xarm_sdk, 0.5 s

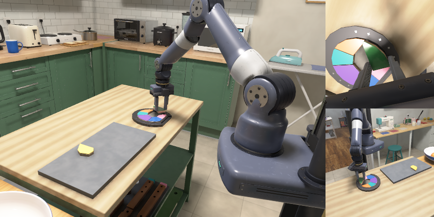R 434 -372 848, 0 0 -100, -81 -58 0, 40. Base. Camera 280 688 1306, 12 -91 -40, -99 -16 6
arm.set_servo_cartesian([434.1, -372.3, 847.9, 180.0, -0.1, -54.5])
arm.set_gripper_position(307)
base.move(0.0, 0.0, 0.0)

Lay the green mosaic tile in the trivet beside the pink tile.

arm.set_servo_cartesian([434.3, -370.7, 846.8, 180.0, -0.1, -54.5])
arm.set_gripper_position(230)
base.move(0.0, 0.1, 0.0)
